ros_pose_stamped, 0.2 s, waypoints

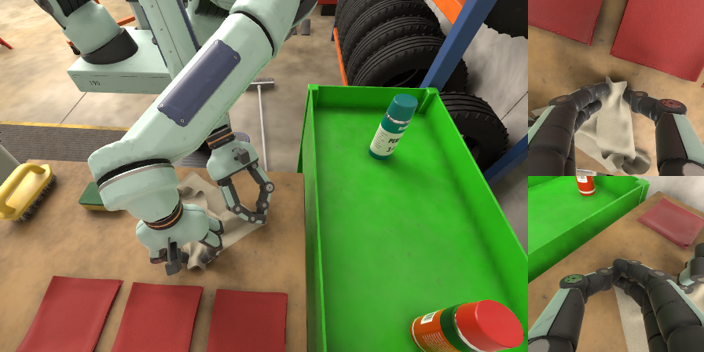R 595 390 829, 54 46 -70, 65 -76 0, 0, tips 0 -3 173, 15 4 177, -15 4 176. L 694 260 822, -1 1 -100, 38 -93 -1, 28, tips 0 23 176, 15 -20 178, -15 -36 178. Camera 871 433 1345, -60 -6 -80, -8 100 -2
right_pose: {position: {x: 0.5948, y: 0.3903, z: 0.8288}, orientation: {x: -0.866, y: -0.319, z: -0.362, w: 0.132}}
right_gripper: {position: 0.0000}
right_thumb: {thumb_x: 0.0000, thumb_y: -0.0027, thumb_z: 0.1733}
right_index: {index_x: 0.0152, index_y: 0.0040, index_z: 0.1767}
right_middle: {middle_x: -0.0152, middle_y: 0.0039, middle_z: 0.1758}
left_pose: {position: {x: 0.6943, y: 0.2599, z: 0.8224}, orientation: {x: -0.981, y: -0.192, z: 0.002, w: 0.006}}
left_gripper: {position: 0.0284}
left_thumb: {thumb_x: 0.0000, thumb_y: 0.0225, thumb_z: 0.1764}
left_index: {index_x: 0.0152, index_y: -0.0204, index_z: 0.1785}
left_middle: {middle_x: -0.0152, middle_y: -0.0364, middle_z: 0.1779}

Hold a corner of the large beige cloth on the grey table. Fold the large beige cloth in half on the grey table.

right_pose: {position: {x: 0.5953, y: 0.3902, z: 0.8204}, orientation: {x: -0.867, y: -0.321, z: -0.357, w: 0.131}}
right_thumb: {thumb_x: 0.0000, thumb_y: 0.0177, thumb_z: 0.1615}
right_index: {index_x: 0.0152, index_y: -0.0135, index_z: 0.1667}
right_middle: {middle_x: -0.0152, middle_y: -0.0138, middle_z: 0.1669}
left_pose: {position: {x: 0.6968, y: 0.2540, z: 0.8204}, orientation: {x: -0.982, y: -0.191, z: 0.002, w: 0.006}}
left_gripper: {position: 0.0134}
left_thumb: {thumb_x: 0.0000, thumb_y: 0.0127, thumb_z: 0.1764}
left_index: {index_x: 0.0152, index_y: -0.0088, index_z: 0.1780}
left_middle: {middle_x: -0.0152, middle_y: -0.0362, middle_z: 0.1787}
